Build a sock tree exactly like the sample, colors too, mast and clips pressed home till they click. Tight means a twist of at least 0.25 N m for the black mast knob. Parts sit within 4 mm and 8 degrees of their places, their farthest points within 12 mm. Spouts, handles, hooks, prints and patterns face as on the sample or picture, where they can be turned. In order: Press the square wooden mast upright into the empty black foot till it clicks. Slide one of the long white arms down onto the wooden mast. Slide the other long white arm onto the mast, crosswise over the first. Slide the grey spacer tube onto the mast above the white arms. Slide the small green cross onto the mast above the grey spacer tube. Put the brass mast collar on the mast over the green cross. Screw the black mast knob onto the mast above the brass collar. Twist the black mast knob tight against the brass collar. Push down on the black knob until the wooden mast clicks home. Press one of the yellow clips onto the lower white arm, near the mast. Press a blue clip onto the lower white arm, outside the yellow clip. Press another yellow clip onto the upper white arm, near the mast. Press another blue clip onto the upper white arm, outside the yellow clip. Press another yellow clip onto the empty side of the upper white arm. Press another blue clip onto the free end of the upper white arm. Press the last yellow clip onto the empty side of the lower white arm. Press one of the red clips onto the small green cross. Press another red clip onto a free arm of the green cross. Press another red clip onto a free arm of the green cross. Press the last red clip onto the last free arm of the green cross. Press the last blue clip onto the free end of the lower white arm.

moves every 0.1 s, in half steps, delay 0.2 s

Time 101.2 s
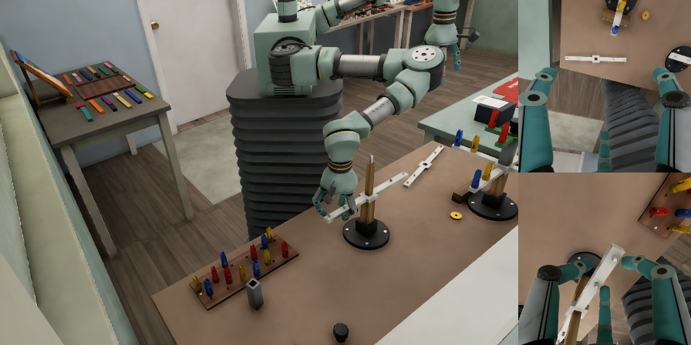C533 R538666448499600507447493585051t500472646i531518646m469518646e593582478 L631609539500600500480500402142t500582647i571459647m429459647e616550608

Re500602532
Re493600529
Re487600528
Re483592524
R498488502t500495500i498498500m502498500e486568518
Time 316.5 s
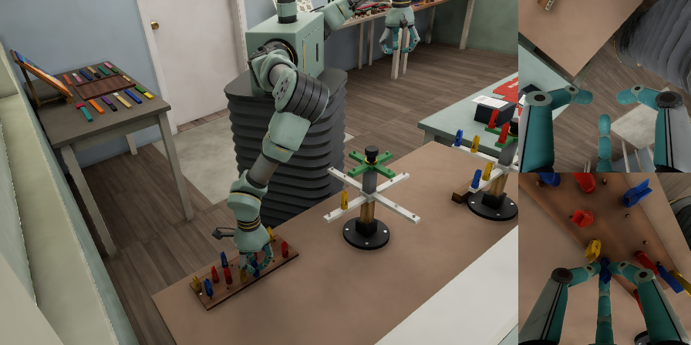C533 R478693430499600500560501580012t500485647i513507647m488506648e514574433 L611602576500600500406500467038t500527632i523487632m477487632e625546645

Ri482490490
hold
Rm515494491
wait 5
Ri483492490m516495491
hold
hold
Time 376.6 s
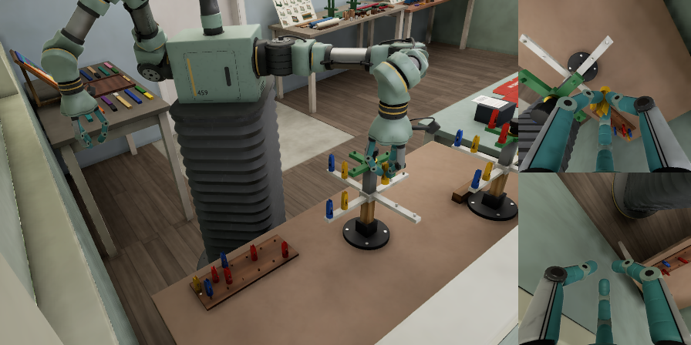C533 R368614489500600500584500446026t500479646i518510646m481510647e417511514 L567629439500600500536500407007t500510645i510495646m488494645e592584503

L539572522500470500500
L521586522500476498500
L506586519500486498500
L498570514500494500500
L495548511
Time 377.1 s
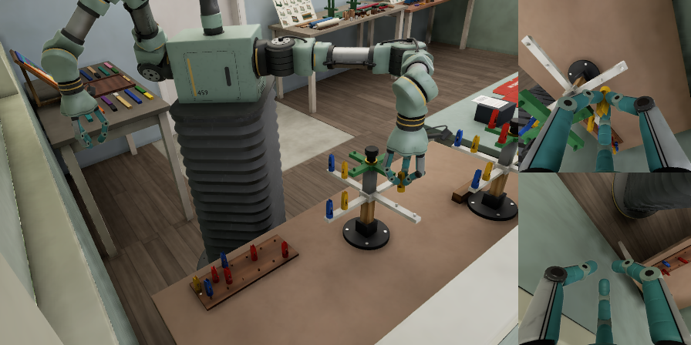C533 R368614489500600500584500446026t500479646i518510646m481510647e417511513 L577642443500600500555500416007t500510645i510495646m488494645e596586511

L497524506t500488493i479509486m521508487
hold
hold
hold
hold
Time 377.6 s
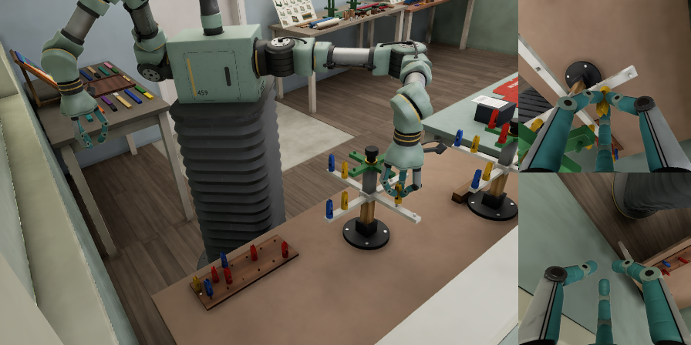C533 R368614489500600500584500446026t500479646i518510646m481510647e417511513 L577651445500600500556500417007t500510645i510495646m488493645e597587513

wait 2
L498500502504500502500
L498502500509500505500
L498504498513500509500
L498504498513502509500
L498504500511502505500
L498504502
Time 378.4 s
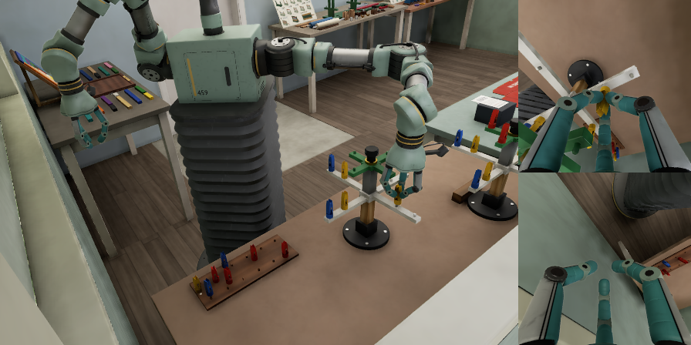C533 R368614489500600500584500446026t500479646i518510646m481510647e417511513 L577652444496600505556506417007t500510645i510495646m488493645e596588511

L496504502
L498504504
L498504504
L498504502
L498502502
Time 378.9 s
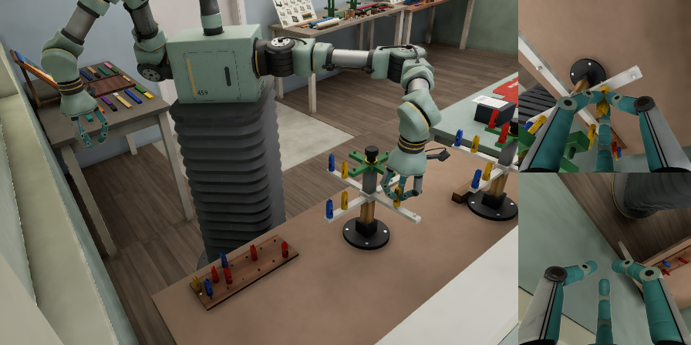C533 R368614489500600500584500446026t500479646i518510646m481510647e417511514 L577653444495599509555510417007t500510645i510495646m488493645e595589508

hold
L498498502
Li478508486
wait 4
L496496504
hold
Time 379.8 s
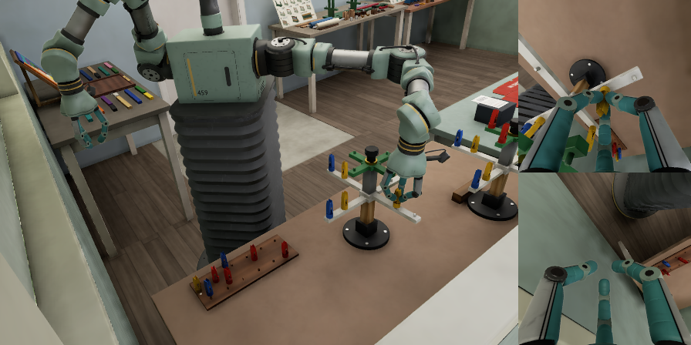C533 R368614489500600500584500446026t500479646i518510646m481510647e417511513 L577654444495599509555510417007t500510645i510495646m488493645e595589508

hold
hold
L498506502
L496516502t500489494m522508486
L496524502
L496530502500500502500
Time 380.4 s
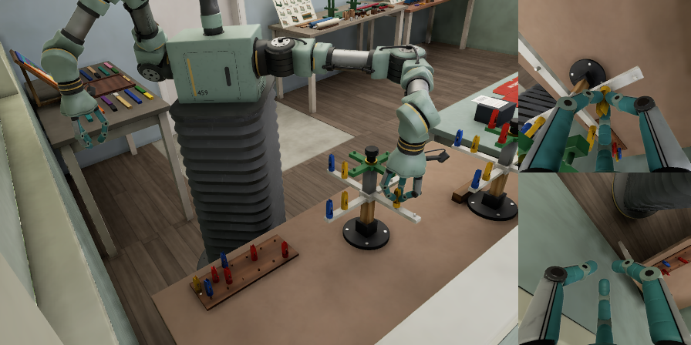C533 R368614488500600500584500446026t500479646i518510646m481510647e417511513 L576654444495600509555510417007t500510645i510495646m488493645e595589508

L498532502
L498530504t500489494i480511486m518511488
L498526504502500500500
hold
hold
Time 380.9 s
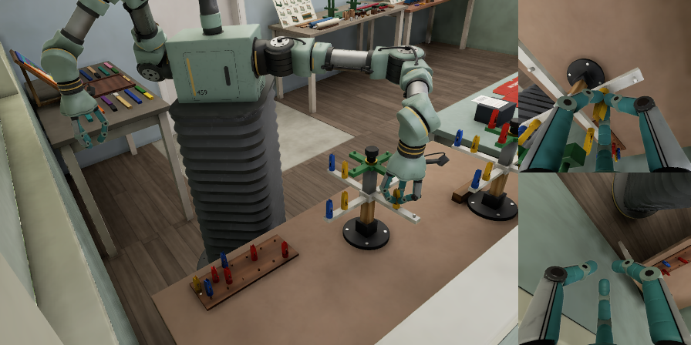C533 R368614489500600500584500446026t500479646i518510646m481510647e417511513 L576657444494600508555510417004t500507642i510497645m489495644e594590508

hold
L497524508
L497528508
L497530508
L497532508i481508489m518508490
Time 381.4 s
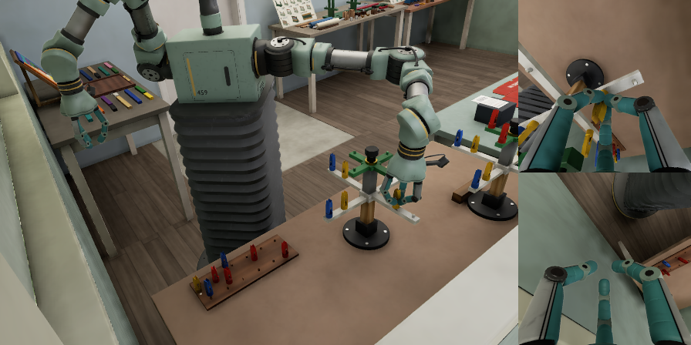C533 R368614489500600500584500446026t500479646i518510646m481510647e417511513 L576657443494600507555509417003t500506642i510497644m489496644e594590507

hold
hold
hold
L497520508
L497508508
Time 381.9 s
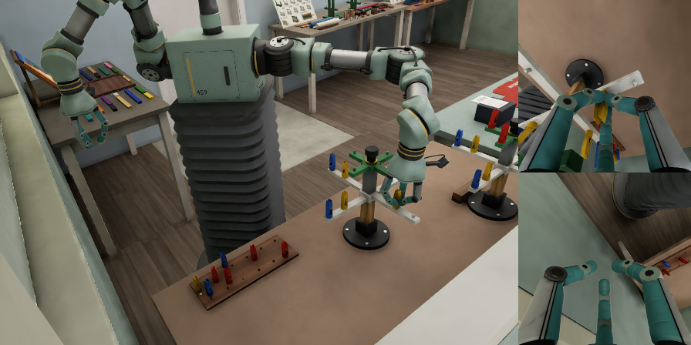C533 R368615489500600500584500446026t500479646i518510646m481510647e417511513 L576658443494600507556509417004t500507643i510498643m489497643e594590507

L497498510
L497488510
L497488510
hold
L497490508
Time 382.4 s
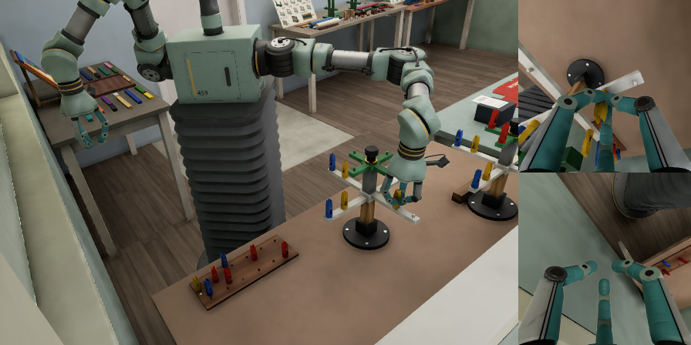C533 R369614488500600500584500446026t500479646i518510646m481510647e417511514 L576657444494599509555510417004t500508644i510498645m488497644e594590508

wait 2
Lt500491495i485505491m514505492
L499490506t500497498i495502497m505502497
Lt500501500i501500500m499500500
L499486506t500502500i502499500m498499500
L500472502t500502500i503498500m498498500
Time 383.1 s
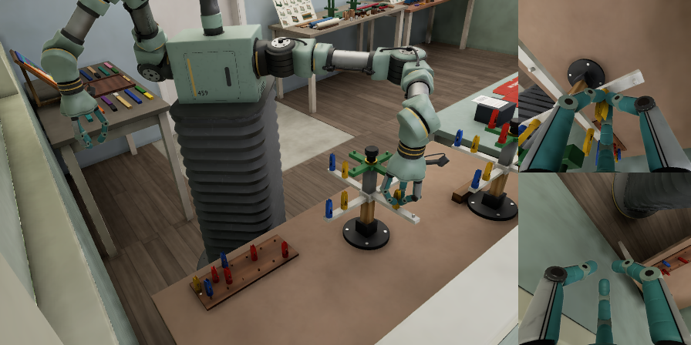C533 R368614488500600500584500446026t500479646i518510646m481510647e417511514 L576657444494599509555510417007t500510644i511499645m487498645e595589508

L502452498t500503499i503497500m497497500
L503420490500506500500t500513500i510491501m490491500
L498394486498512500500t500513501i510491501m490490501
L484384484498522502500t500510502i508492501m494493501
L468392487498530502500i504495501
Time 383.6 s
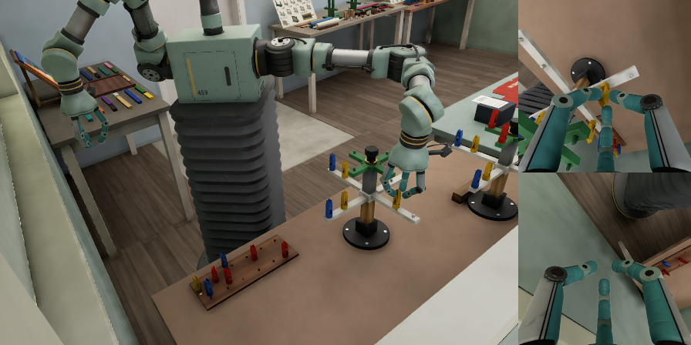C533 R368614489500600500584500446026t500479646i518510646m481510647e417511514 L577647443494599509554510416024t500520645i517494645m480492645e595588508

L449416490498534502500
L433440493498534502500
L413468496498534502500
L399492499496538500500
L384516503494542501500
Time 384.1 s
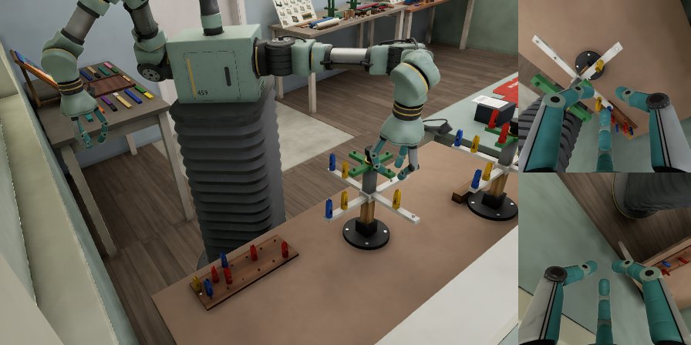C533 R368614489500600500584500446026t500479646i518510646m481510647e417511513 L568629440494600508534509406037t500526646i523487646m476487646e592584502

L376532506494546501500t500501500e473510457
L372544508494548501500e468516451
L372548508494548501500e462518446
L372552508494548501500
L372552506494548501500
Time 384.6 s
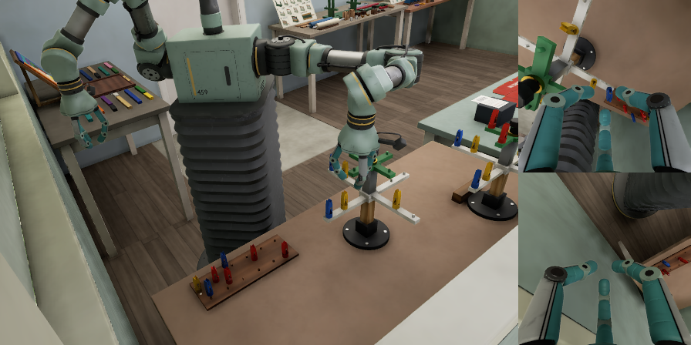C533 R368614488500600500584500446026t500479646i518510646m481510647e417510513 L543634440497600506502506400038t500527646i523487646m476487646e587585494

L372552506494548501500
L372552508494548501500
L372550508496550498500
L370550509496550498500
L370550507496550498500
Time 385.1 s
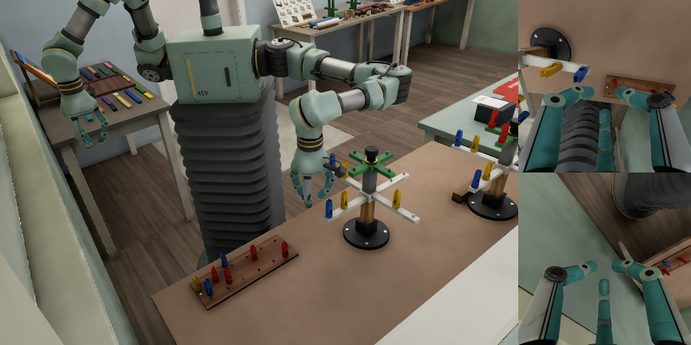C533 R368614488500600500584500446026t500479646i518510646m481510647e417511514 L516646440499600502467502406038t500527646i523487646m476487646e576591480

L372552508496548498500
L372552508496548500500
L374554508498548500500
L374556506498550502500
L376560506500550500500
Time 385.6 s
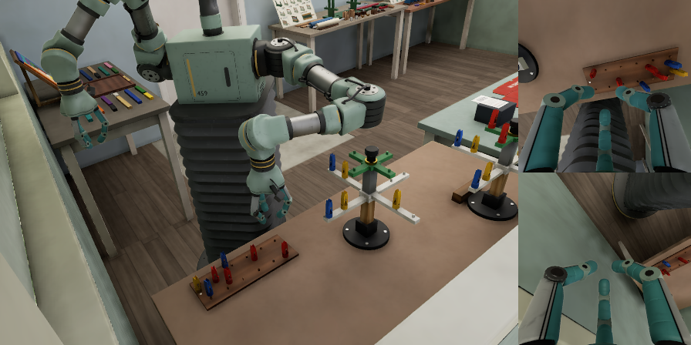C533 R368614488500600500584500446026t500479646i518510646m481510647e417511514 L486659441501600500432500427038t500527646i523487646m476487646e552598464

L378564506500550500500
L386568507500548500500
L404572507498542502500
L428568506498534502500
L456558505498522502500
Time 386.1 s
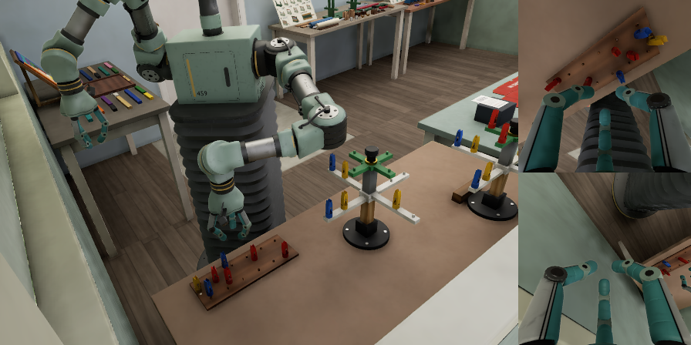C533 R368614488500600500584500446026t500479646i518510646m481510647e417511514 L462672441501600501412501453038t500527646i523487646m476487646e532604457

L480542502
L494524503500504500500
hold
hold
hold
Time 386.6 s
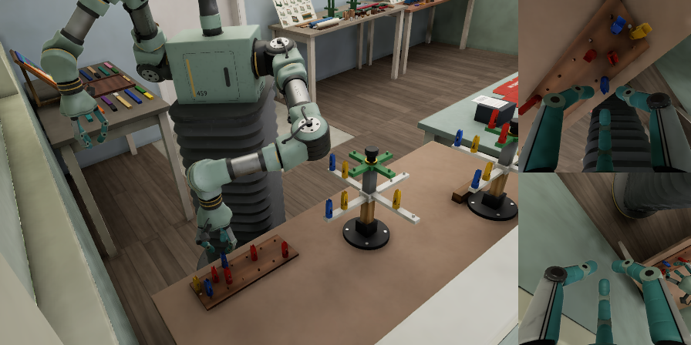C533 R368614489500600500584500446026t500479646i518510646m481510647e417511514 L455682441500600500406500465038t500527646i523487646m476487646e522611457

hold
hold
L502498502
L504498500
hold
hold
L500496502
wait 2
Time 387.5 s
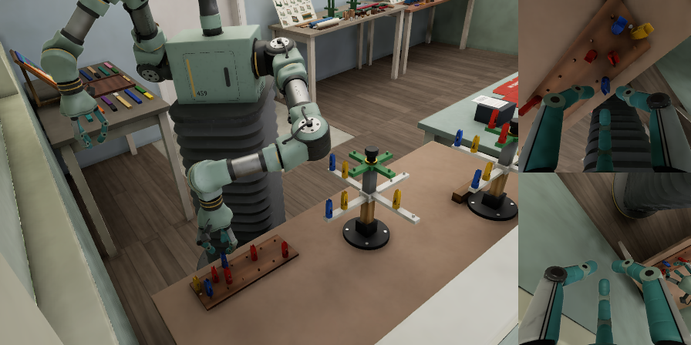C533 R368614489500600500584500446026t500479646i518510646m481510647e417511514 L455683441500600500406500465038t500527646i523487646m476487646e522611457

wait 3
L500518502498498500500t500495500i496502500m504501500
L498536502498496500500
L498552504t500495500i496502500
L498550504t500495500i496502500m503502500
L500540504t500495500i496502500m503502500
L500528502t500495500i496502500
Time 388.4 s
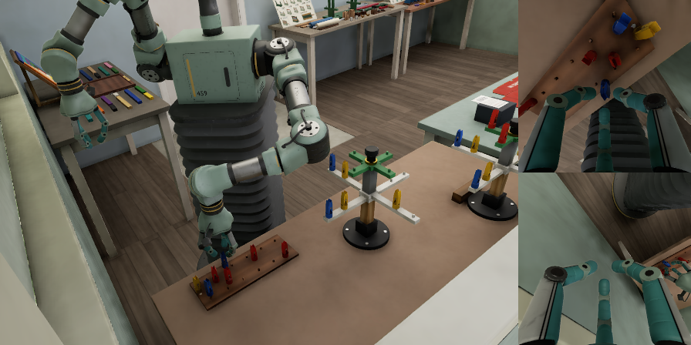C533 R368614489500600500584500446026t500479646i518510646m481510647e417511514 L455688441500600500407500463030t500523646i520489646m480488646e522614458

L500512502t500495500i496502500m503502500
Lt500495500i496502500m503502500
Lt500495500i496503500m503502500
Lt500495500i496503500m503502500
L500498502t500495500i496503500m503502500
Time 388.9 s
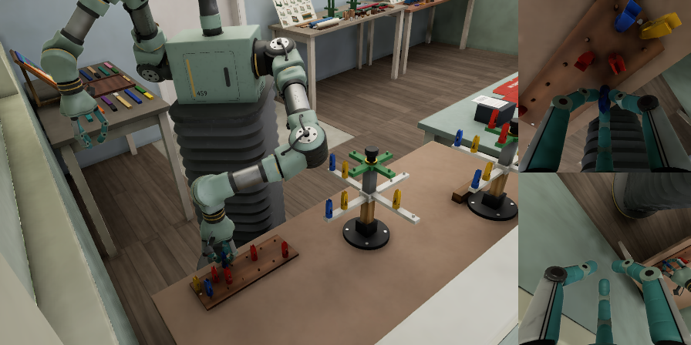C533 R368614489500600500584500446026t500479646i518510646m481510647e417511514 L455694441500600499407500463016t500514646i514492647m484491646e521618459

Lt500495500i495502500m504502500
Lt500499500i498501499m501500500
Lt500494496i490505494m509505495
Lt500488492i482510488m516509490
Lt500484490i478512484m521512486
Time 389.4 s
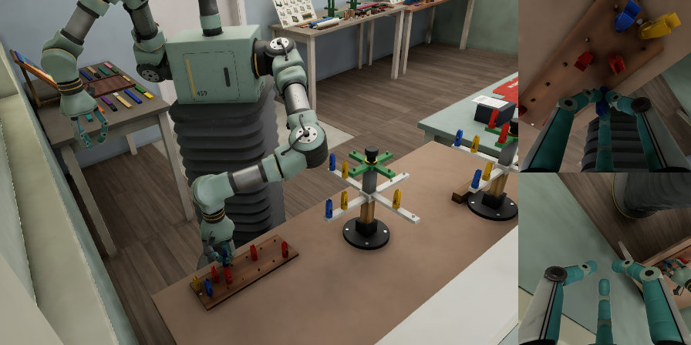C533 R368614489500600500584500446026t500479646i518510646m481510647e417511514 L455694441500600499407500463010t500510647i511494648m486492647e521618459

Li479512485m520511487
Lt500487492
Li480511486m519510488
L502494502500498500500
L506478499500496500500t500492496i485507491m513506493
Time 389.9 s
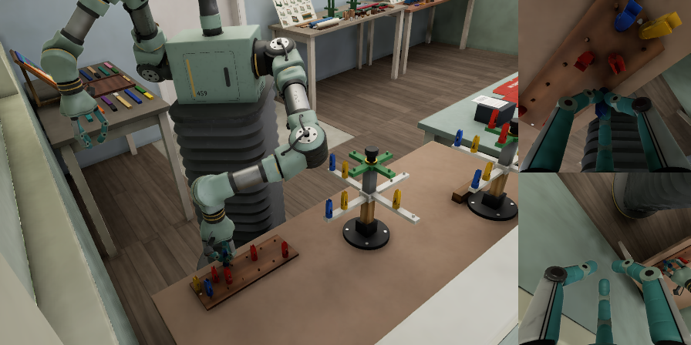C533 R368614489500600500584500446026t500479646i518510646m481510647e417511514 L455694441500600499407500463005t500508645i510495646m488494645e521618459

L520458496500490500500
L553444484500478500500
L587438472500462500500t500491495e581472505
L618438461500450500500
L632440457500446500500
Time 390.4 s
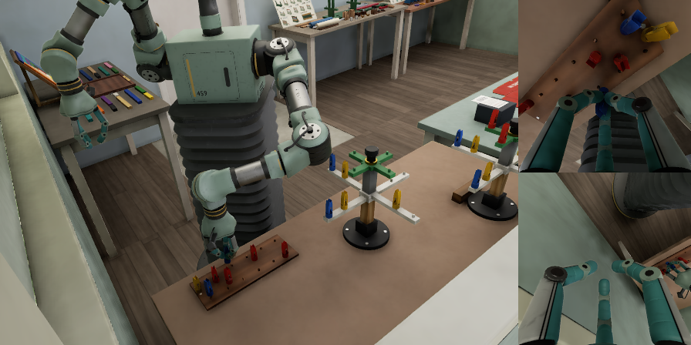C533 R368615489500600500584500446026t500479646i518510646m481510647e417511514 L460687440500600499410500456006t500508645i510495646m487494645e528614459

L640442454500444500500
L640442454500444500500
L640442458500442500500
L641442462500442500500
L642442470500442500500
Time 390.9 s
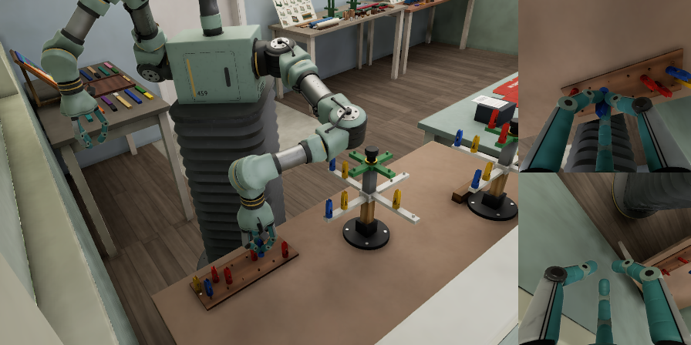C533 R368614489500600500584500446026t500479646i518510646m481510647e417511514 L486676431500600499432500427006t500508645i510495646m487494645e547608463

L644442476500442500500i485506491m514505492
L645442486500444500500
L646440492500444500500
L645440500500444500500
L644442508500442498500
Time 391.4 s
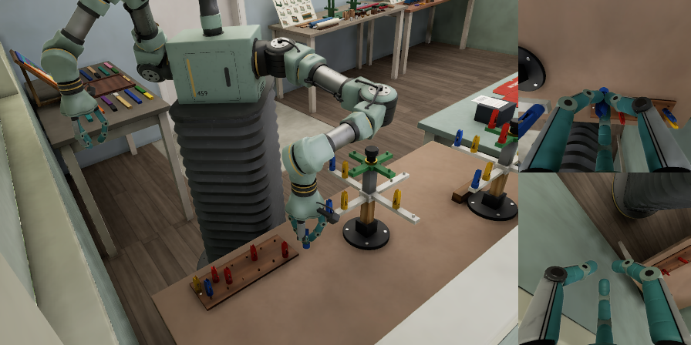C533 R368614488500600500584500446026t500479646i518510646m481510647e417511514 L517665425500600500469499405006t500508645i510495646m488493645e567600474

L643442516500442498500
L643442522500442498500
L644444526500444500500
L644448530500444500500
L640456531500446500500
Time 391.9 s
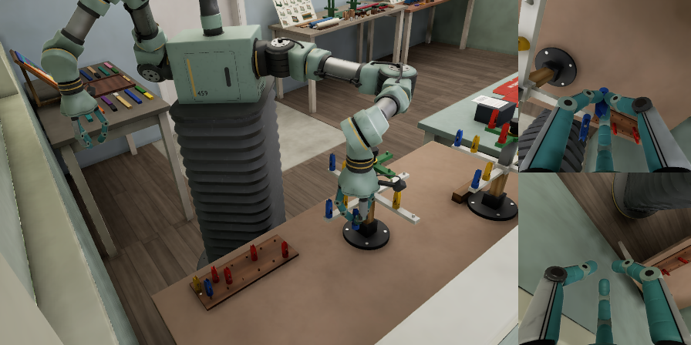C533 R368614488500600500584500446026t500479646i518510646m481510647e417511514 L548652426500600499512499401006t500508645i510495646m488493645e583593488

L632468529502448500500
L609492524502458500500
L583512519500468498500
L548530511500482498500
L521532508500490498500
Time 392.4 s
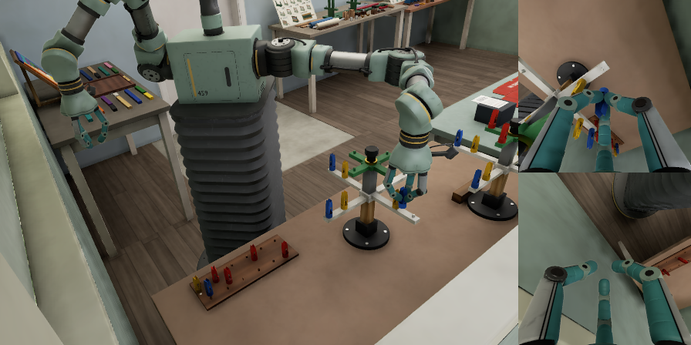C533 R368614489500600500584500446026t500479646i518510646m481510647e417511514 L578645432499600500549500413006t500508645i510495646m488493645e592589502

L504522504t500492496i484506491
L498510502
hold
hold
hold
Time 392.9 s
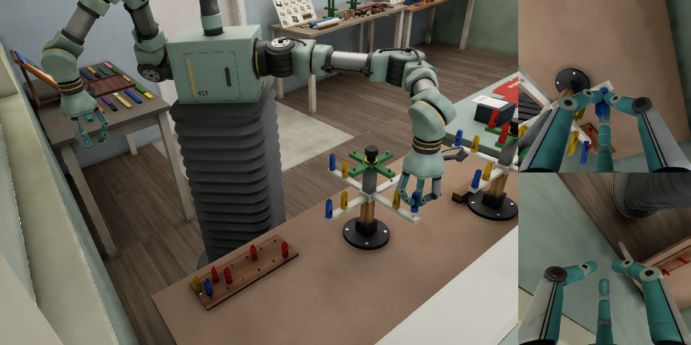C533 R368614488500600500584500446026t500479646i518510646m481510647e417511514 L584651434500600500556500417006t500508645i510495646m488493645e593590504

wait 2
L496496504
hold
L496496504
hold
Li483506491m515505493
hold
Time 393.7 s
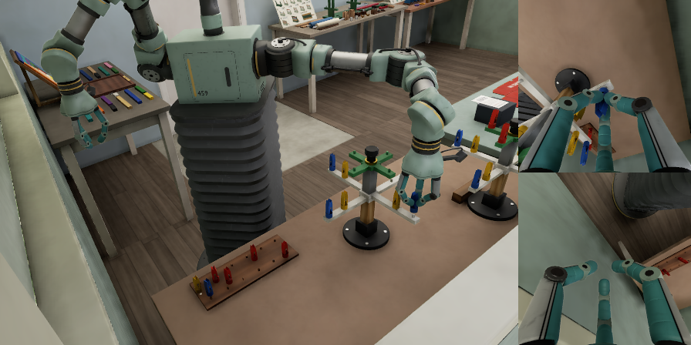C533 R368614488500600500584500446026t500479646i518510646m481510647e417511514 L584651434500600500556500417006t500508645i510495646m488493645e593590504

hold
hold
hold
hold
L500498498504502504500t500493496i482506490m515506492
L499498494509504505500
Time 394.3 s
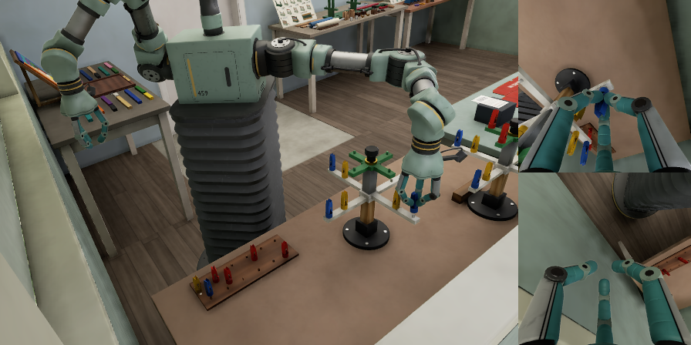C533 R368614488500600500584500446026t500479646i518510646m481510647e417511514 L584651434500600500556500417006t500507645i510495646m488492646e593590504

L501500490513504509500
L499500490513504509500
L499498494
hold
hold
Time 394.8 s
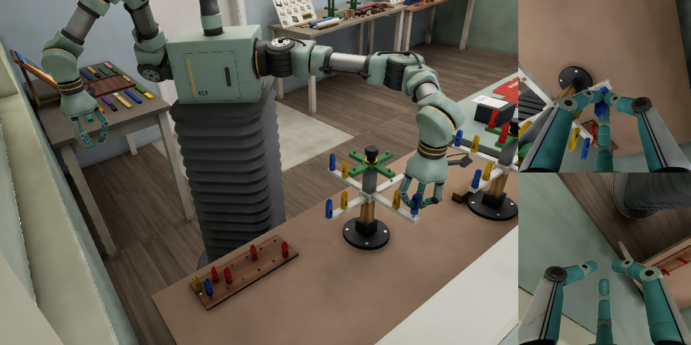C533 R368614488500600500584500446026t500479646i518510646m481510647e417511514 L584651432495600508554509416006t500507645i510495646m488492646e590590498

hold
hold
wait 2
Li482505489m515507491
hold
hold
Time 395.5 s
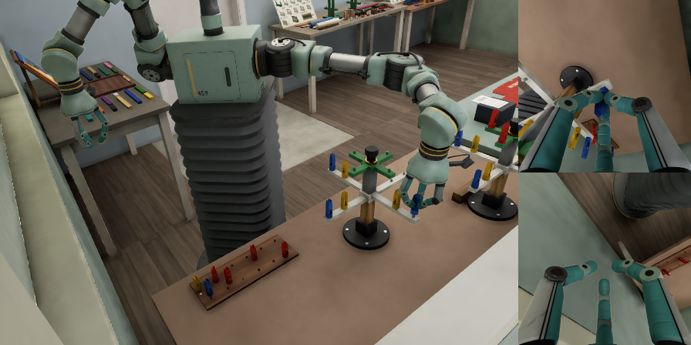C533 R368614489500600500584500446026t500479646i518510646m481510647e417511514 L584651432495600508554509416006t500507645i510495646m488492646e590590498

L498500502502498502500
L500502502
L498506502502496502500
L500508502t500494497
L498508502
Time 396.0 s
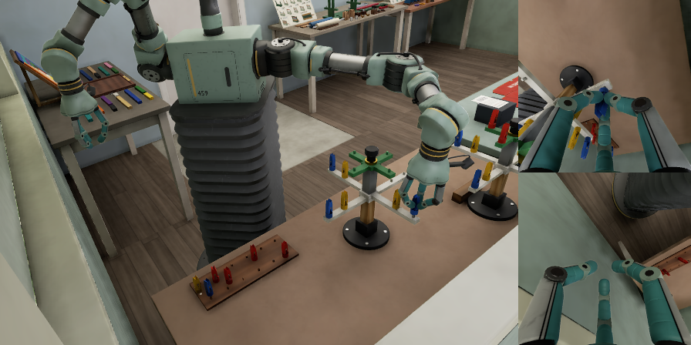C533 R368614489500600500584500446026t500479646i518510646m481510647e417511514 L584652432494599509554511417006t500507645i510494646m488493645e589591497

L498508502
hold
hold
hold
L498506504
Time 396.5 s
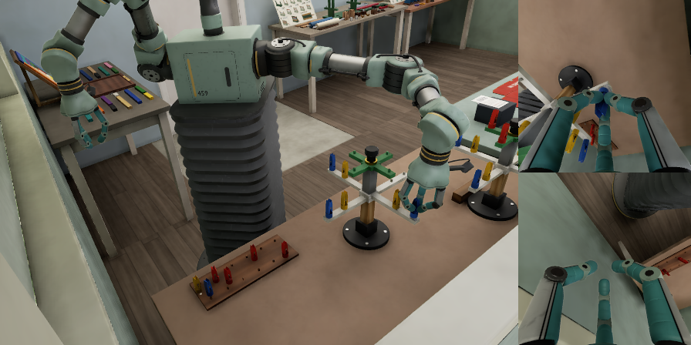C533 R368614488500600500584500446026t500479646i518510646m481510647e417511514 L584654432494599509555511418006t500508645i510495646m488493645e589591497

L498516504
L498524504
L500526504i481506489m517507491
L500528504t500492496i479506488m519507490
L500524502t500491495i478507487m521507488
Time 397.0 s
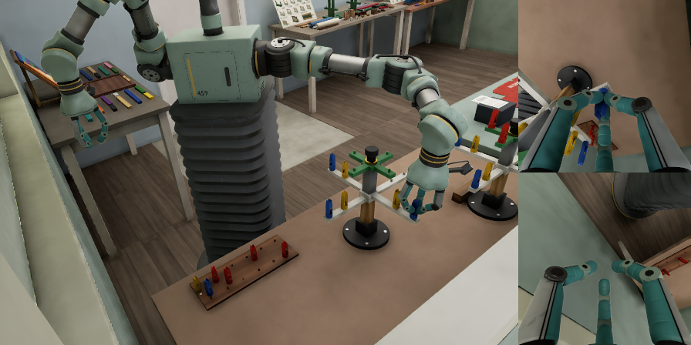C533 R368614489500600500584500446026t500479646i518510646m481510647e417511514 L584656432493599508555511417005t500507645i509495645m487493645e589592497

L498520504t500491495i478507486m523507487
Li478507487
Lt500489493i481510488m519509489
hold
hold
